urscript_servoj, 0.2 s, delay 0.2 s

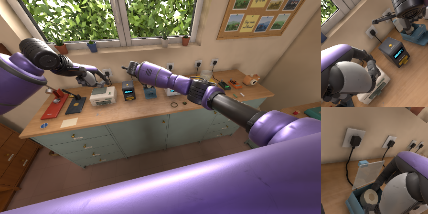R joints 73 1 -72 54 18 -93 103, 1021 -102 71, 22 -1 -98, 59 -79 15, 26, tips 26 46 218, 26 119 219, 11 79 110, -17 75 98, -39 73 89. L joints 65 43 -50 113 53 -88 40, 778 267 234, 0 0 -100, -97 26 0, 0, tips 57 -137 166, 51 -192 212, 9 -70 112, -18 -66 103, -38 -66 96. Torso joints 532. Camera 121 -18 690, 68 -15 -72, -22 -98 0
servoj([1.2713, 0.0094, -1.2552, 0.9370, 0.3085, -1.6235, 1.8015]) # right
rq_move(215) # right
set_thumb([0.026, 0.046, 0.218]) # right
set_index([0.026, 0.119, 0.219]) # right
set_middle([0.011, 0.079, 0.110]) # right
set_ring([-0.017, 0.075, 0.098]) # right
set_little([-0.039, 0.073, 0.089]) # right
servoj([1.1369, 0.7499, -0.8692, 1.9672, 0.9281, -1.5419, 0.6896]) # left
rq_move(255) # left
set_thumb([0.057, -0.137, 0.166]) # left
set_index([0.051, -0.192, 0.212]) # left
set_middle([0.009, -0.070, 0.112]) # left
set_ring([-0.018, -0.066, 0.103]) # left
set_little([-0.038, -0.066, 0.096]) # left
set_torso([0.532])

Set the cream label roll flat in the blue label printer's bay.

servoj([1.2719, 0.0072, -1.2563, 0.9348, 0.3079, -1.6246, 1.8026]) # right
rq_move(212) # right
set_thumb([0.025, 0.044, 0.217]) # right
set_index([0.026, 0.120, 0.219]) # right
set_middle([0.012, 0.079, 0.110]) # right
set_ring([-0.017, 0.075, 0.097]) # right
set_little([-0.038, 0.073, 0.089]) # right
set_thumb([0.058, -0.136, 0.166]) # left
set_little([-0.038, -0.066, 0.095]) # left
